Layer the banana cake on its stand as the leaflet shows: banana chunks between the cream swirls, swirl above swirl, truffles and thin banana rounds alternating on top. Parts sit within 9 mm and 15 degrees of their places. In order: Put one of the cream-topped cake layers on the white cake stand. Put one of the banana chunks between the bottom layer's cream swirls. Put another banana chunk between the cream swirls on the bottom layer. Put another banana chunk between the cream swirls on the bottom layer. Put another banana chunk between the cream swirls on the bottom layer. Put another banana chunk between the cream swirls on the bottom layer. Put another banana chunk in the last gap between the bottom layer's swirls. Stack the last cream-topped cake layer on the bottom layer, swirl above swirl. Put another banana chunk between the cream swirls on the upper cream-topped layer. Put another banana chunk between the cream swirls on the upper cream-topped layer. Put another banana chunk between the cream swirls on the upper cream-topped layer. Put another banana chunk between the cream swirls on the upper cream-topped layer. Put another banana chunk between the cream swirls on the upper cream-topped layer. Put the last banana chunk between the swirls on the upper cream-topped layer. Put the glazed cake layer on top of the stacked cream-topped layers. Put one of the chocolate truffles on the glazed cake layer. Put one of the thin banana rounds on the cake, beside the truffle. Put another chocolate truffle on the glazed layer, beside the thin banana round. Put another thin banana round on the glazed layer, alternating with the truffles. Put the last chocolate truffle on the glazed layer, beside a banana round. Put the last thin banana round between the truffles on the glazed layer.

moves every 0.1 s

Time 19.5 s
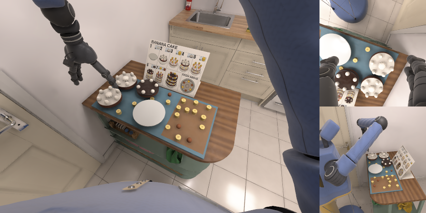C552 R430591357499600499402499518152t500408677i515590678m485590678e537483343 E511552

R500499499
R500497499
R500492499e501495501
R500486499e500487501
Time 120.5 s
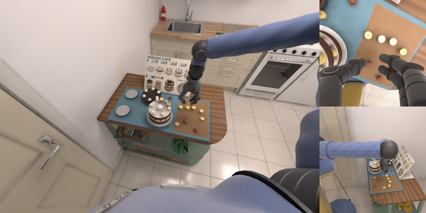C551 R553661389499600500599501510027t500475676i515524678m485524678e642530351 E492551

R543524504500507500500
R542526504500507499500
R540526504501507499500
R536525503501507500500
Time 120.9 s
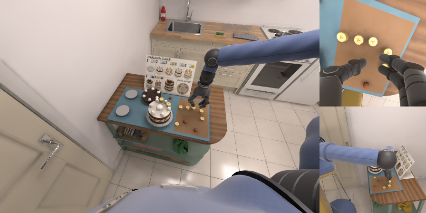C551 R570671391500600499600500501027t500475676i515524678m485524678e653538343 E492551

R530522503501506500500e516512486
R523518502e510508491
R515514501500502499500
R508509500
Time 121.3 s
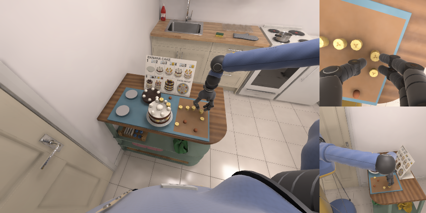C551 R581681393500600499600500494027t500475676i515524678m485524678e658542339 E492551

R503504500
R501501499501500500500
hold
hold
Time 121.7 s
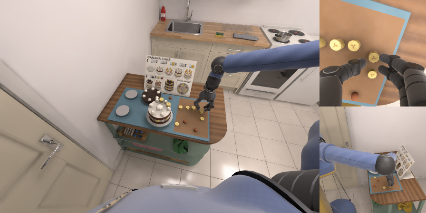C551 R582682393500600500600500494027t500475676i515524678m485524678e659543339 E492551

hold
R499503500t500493500i500507500m500507500
R500509501
R501513500t500495500
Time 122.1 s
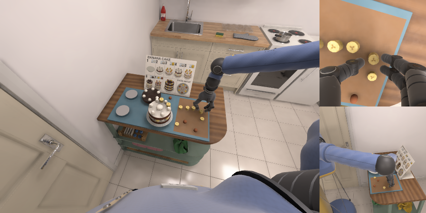C551 R582686393500600500600500494038t500469676i515529678m485529678e658544339 E492551

R500513499m500502500
R499510499
R499506499e500511500
hold
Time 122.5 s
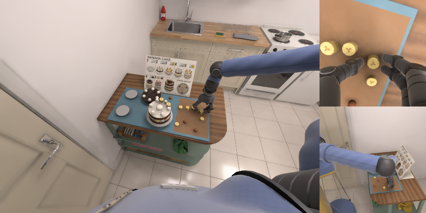C551 R583690393500600499600500494040t500468676i515530678m485530678e657547340 E492551

R499498499501500500500
hold
hold
Rt500504500i500496500m500495500
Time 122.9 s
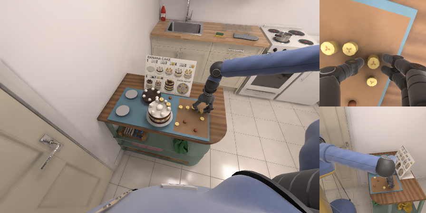C551 R582690393500600500600500494040t500468676i515530678m485530678e658548340 E492551

Rt500512500i500489500m500488500
Ri500489500m500488500
Rt500504500i500497500m500499500
Rt500502499i500499500m500498499
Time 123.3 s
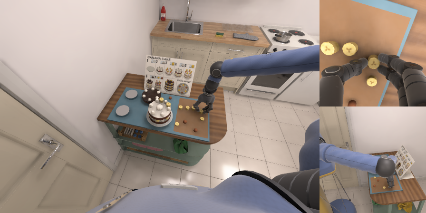C551 R582690393500600500600500494023t500477677i515522678m485523679e658548339 E492551

Rt500505498i500498499m500495498
Rt500506498i500496499m500493498
R499494499t500507498i500495498m500492498
R498487499
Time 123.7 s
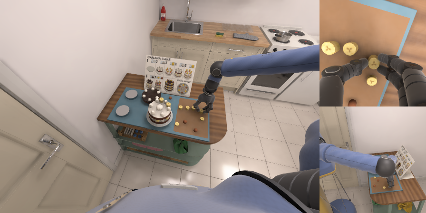C551 R582688393500600500600500494020t500479676i515520677m485521678e658547339 E492551

R495478497500502500500i500495499
R490470495500504500500t500505498i500497499m500494498
R479466492500507500500
R471465490499510499500t500506498i500497499m500493498
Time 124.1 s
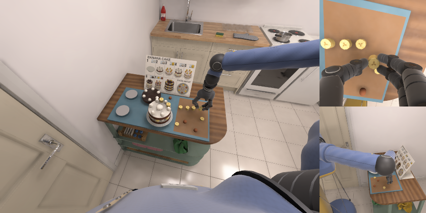C551 R578678392499600501599501488019t500479676i515520677m485521678e659543339 E492551

R465466488499511499500t500507498i500496499e486486513
R461469487500512500500e484486514
R460472486500512500500t500508498m500492498
R460475485499512500500i500495499
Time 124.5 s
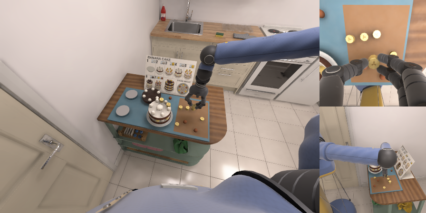C551 R560663385500600501595500468019t500479676i515520677m485521678e652537345 E492551

R459476485499512500500
R458478485499512500500e475490519
R457480485500512500500e471490520
R456481484500512500500e467481520
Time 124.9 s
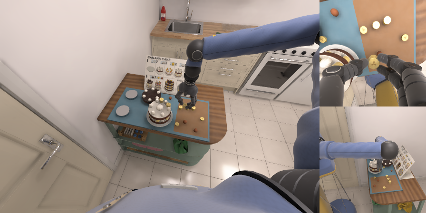C551 R541654379500600500587500451019t500479676i515520678m485521678e640532353 E492551

R456482483500512500500e463477520
R456483484500512500500e464483519
R458488485499511501500e466493517
R461493486499510501500e470498515
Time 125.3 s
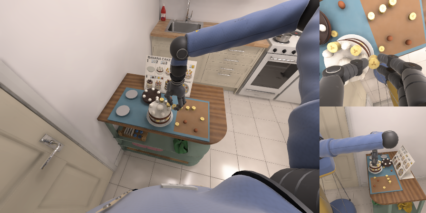C551 R523649372500600500577500436019t500479676i515520678m485520678e624524362 E492551

R468498488500507500500
R476503491500504500500
R485505494500502501500t500506498i500497499m500493498
R493505496500501501500t500505498i500498499m500494498
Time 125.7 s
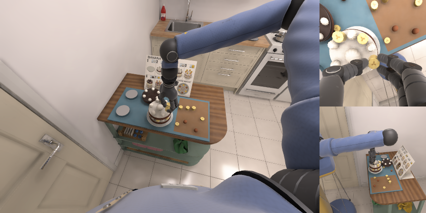C551 R514650369500600500573500431019t500479676i515520678m485521678e614525367 E492551

R497503497
hold
hold
hold
R499504500
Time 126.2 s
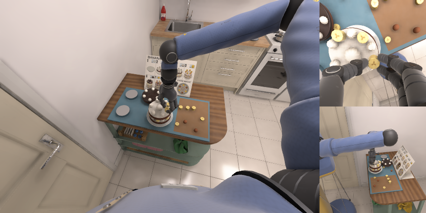C551 R514651369500600500573500431019t500479676i515520678m485521678e613526368 E492551

R498510500
R498514499
R499514499
R499511499
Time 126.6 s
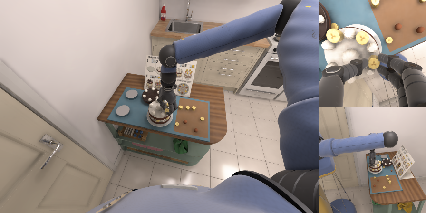C551 R513657369500600500573500431019t500479676i515520678m485521678e612530369 E492551

R499506498
hold
R499499499
hold
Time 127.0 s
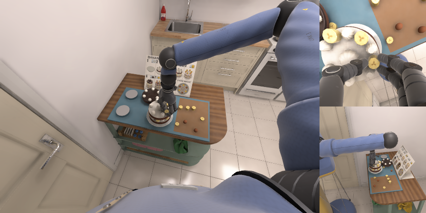C551 R513659369500600500573500431019t500479676i515520677m485520678e612532369 E492551

hold
Rt500504499i500498500m500496499
Rt500501500i500499500m500499500
Rt500499500i500501500m500501500
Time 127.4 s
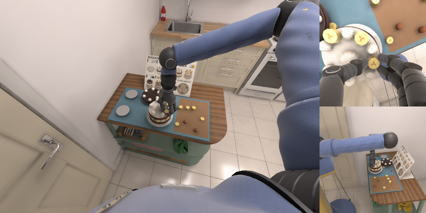C551 R513659369500600500573500431020t500478677i515520678m485521678e612532369 E492551

Rt500498500i500502500m500502500
Rt500498500i500503500m500502500
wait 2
Rm500501500
R499498499t500499500
R499493499
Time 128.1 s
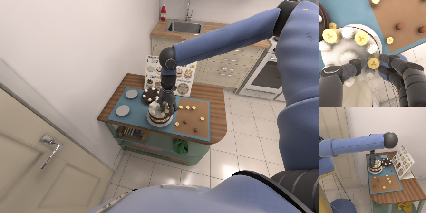C551 R513659369500600500573500431025t500476677i515523678m485524679e612532369 E492551

R499487499
R500478499501501499500e502484497
R504472501501503499500m500500499e507480494
R514475509500509500500e518481488
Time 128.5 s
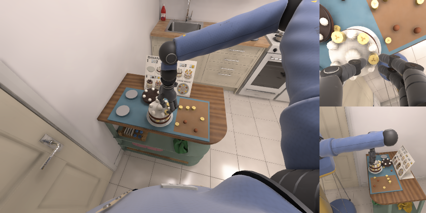C551 R514650370500600501571500430026t500475677i515523678m485524678e613525367 E492551

R525485517499514500500e522478485
R530498521500516500500e524488486
R529509522500517500500e524505489
R528517520500517499500
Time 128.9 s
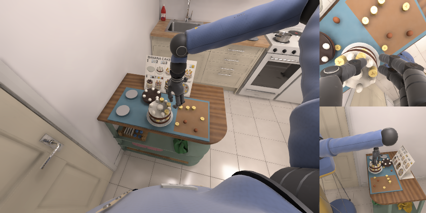C551 R526649379500600500553500415026t500475677i515523678m485524678e623520362 E492551

R527519519500517499500
R526521518501517500500
R525522518501516500500e522525492
R525523517501517500500
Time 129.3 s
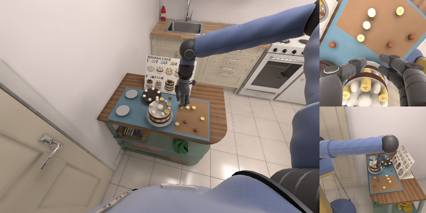C551 R538659388500600500529500404026t500475677i515523678m485524678e632529358 E492551

R525524517501517500500
R524524517501517499500
R523524517501517499500
R521524515501515500500
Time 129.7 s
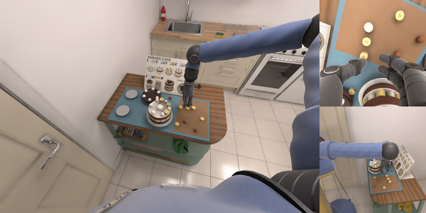C551 R549670396501600500503499400026t500475677i515523678m485524678e637538356 E492551

R519523513501514500500
R516520510501511500500
R512516508501508500500
R507511504e500505500
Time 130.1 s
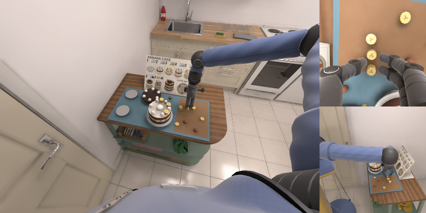C551 R557680401500600499486499401026t500475677i515523678m485524678e640544354 E492551

R503507502e499502501
Re500504500
R499500499500501500500
hold
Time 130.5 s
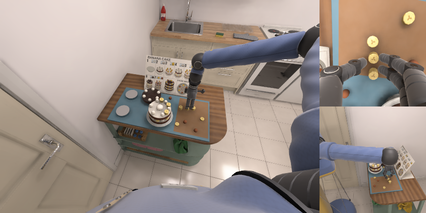C551 R558683402500600500484500401026t500475677i515523678m485524678e640545355 E492551

hold
R499504498501499500500t500496500i500505500m500504500
R499509497t500493500i500507500m500507500
R500513498
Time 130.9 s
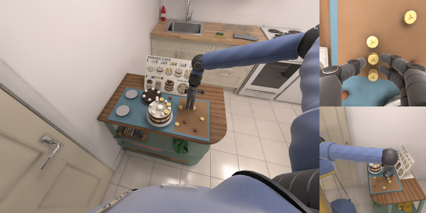C551 R558685402500600500485500401033t500471677i515527678m485527678e640546355 E492551

R500514499
R499510499
R499505499
hold
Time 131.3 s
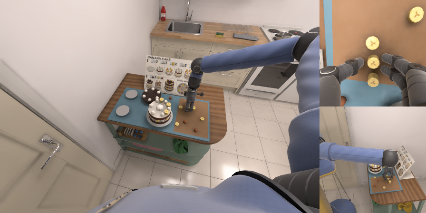C551 R558690402500600500485500401040t500468677i515530678m485531678e639549355 E492551

hold
hold
Rt500509500i500492500m500492500
R499499499t500513500i500488500m500489500
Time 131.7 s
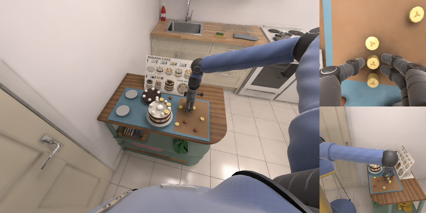C551 R558690402500600500485500401032t500472677i515527678m485527678e639549355 E492551

Rt500512500i500488500m500489500
Rt500506500i500495500m500495500
Rt500503499i500499500m500499500
Rt500506497i500497498m500497498
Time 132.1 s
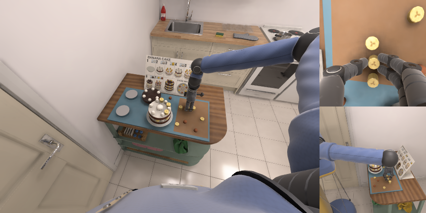C551 R558690402500600500485500401021t500478677i515521679m485523679e639550355 E492551

Rt500509496i500495498m500494498
Rt500509496i500493497m500493497
R499495499m500492498
R499490499
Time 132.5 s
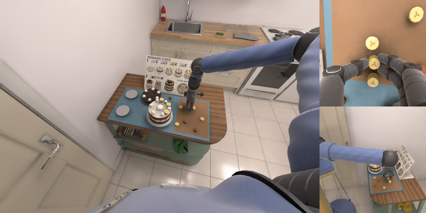C551 R558690402500600500485500401019t500480676i515520678m485522678e639549355 E492551

R499481498
R498471498e504485497
R494462496500501500500e503480497
R489455493e503479497
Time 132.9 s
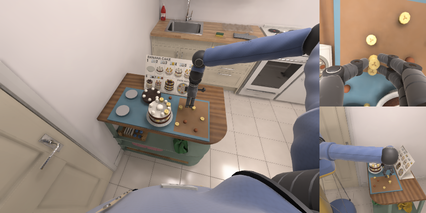C551 R556675401500600501484501401018t500480676i515520677m485522678e641542354 E492551

R483453489499501500500e499479499
R477455486e495480502
R471461482500502499500e488481506
R466465479
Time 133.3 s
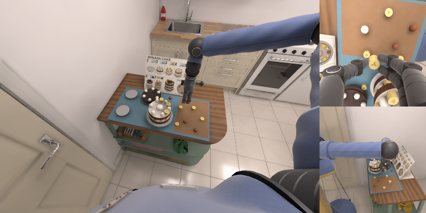C551 R546657394500600501482501402018t500480676i515520677m485522678e639533354 E492551

R461471477499501500500
R459477475499501500500e477487513
R458482473499502500500e468477515
R457486473e466477515
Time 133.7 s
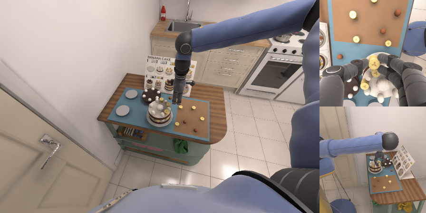C551 R531649385500600501480501402018t500480676i515520677m485522678e627524360 E492551

R456490472499501500500e465488516
R456494471499502500500e466498516
R458498473e466503516
R461502475500501501500e467505514
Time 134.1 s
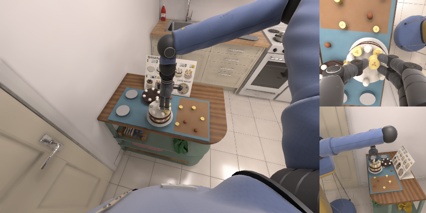C551 R510647372500600500478501403018t500480676i515520677m485522678e611521368 E492551

R466504478500501501500e471506512
R473507481e476507509
R481506487e484507506
R489505492
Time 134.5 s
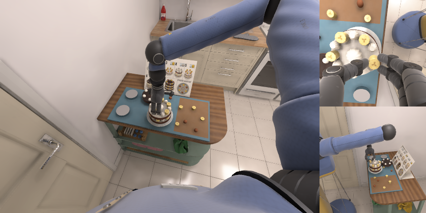C551 R500649365500600500477500403018t500480676i515520677m485522678e599522372 E492551

R494503496
hold
hold
hold
R500505499
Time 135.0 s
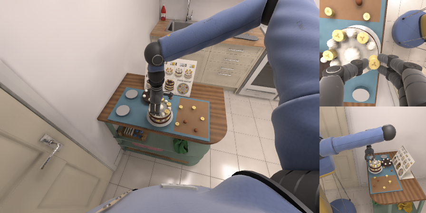C551 R499650365500600500477500403018t500480676i515520677m485522678e597523373 E492551

R500511499
R500514499
R499514499
R499511499
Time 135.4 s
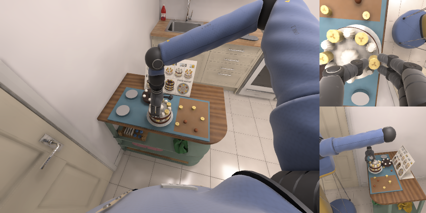C551 R499657365500600500477500403018t500480676i515520677m485522678e597528374 E492551

R499507499
hold
hold
hold
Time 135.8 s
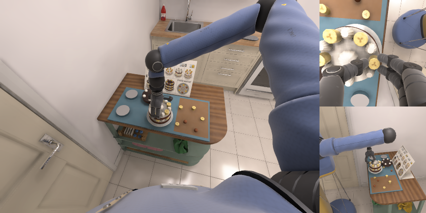C551 R499659365500600500477500403018t500480676i515520677m485522678e597530374 E492551

Rt500506499i500496499m500494498
R499499499t500502500i500499500m500498500
Rt500499500i500501500m500501500
Rt500498499i500502500m500502500
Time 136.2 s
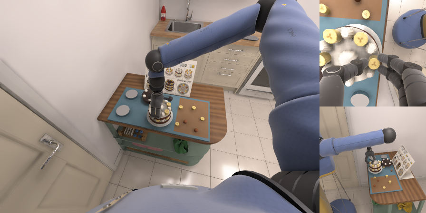C551 R499659365500600500477500403020t500479677i515520678m485522678e597530374 E492551

Rt500498499i500503500m500503500
hold
R499498499
R499493499t500499500m500499500
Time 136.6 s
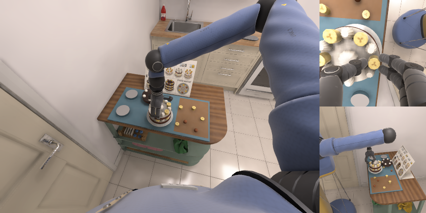C551 R499659365500600500477500403025t500477676i515523678m485525678e597530374 E492551

R500487499t500498501
R505480503500501499500m500499500
R513476509500503499500e518482492
R524478520500506500500
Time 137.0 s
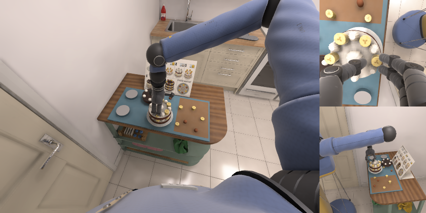C551 R502651367500600500475500403026t500475677i515523678m485524678e601524372 E492551

R535483528500509500500
R540490533500511500500
R540496534500512500500i500501500e538501484
R539503533500512499500e533503486
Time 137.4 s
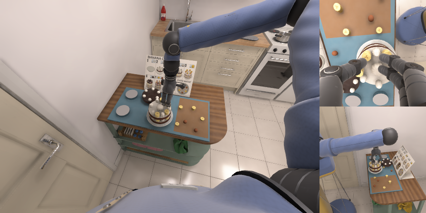C551 R519647381499600500460500408026t500475677i515524678m485524678e618522365 E492551

R538508532500512499500e528509488
R536516530500512499500e525514490
R534523528501512499500e521518492
R530532524501512500500e515522495
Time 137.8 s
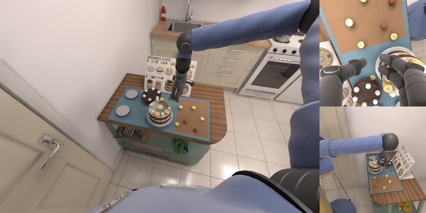C551 R535654396500600499444499417027t500475677i515524678m485524678e628527360 E492551

R525538519501512500500
R517542513501511499500
R510541508501510499500
R505535504502507500500
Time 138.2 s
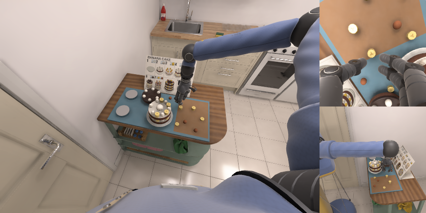C551 R544673402500600498430499428027t500475677i515524678m485524678e630539361 E492551

R501527501502505500500e498519502
R500518499e498510502
R499510498
R498503499
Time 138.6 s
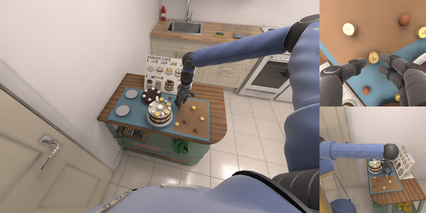C551 R545682403500600500427500431027t500475677i515524678m485524678e629544361 E492551

hold
hold
hold
R499504499t500493500i500506500m500507500
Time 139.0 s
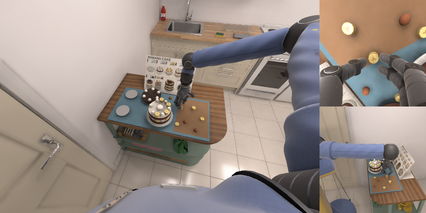C551 R545682403500600500427500431027t500475677i515524678m485524678e629544361 E492551

R499510499
R499514499500500501500
R499514498
R499510498
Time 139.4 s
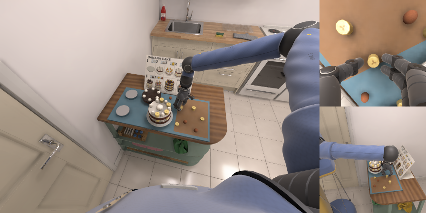C551 R545689403499600500427499431040t500468677i515530678m485531678e629548362 E492551

R499505499
hold
hold
hold
R499499499t500509500i500492500m500491500
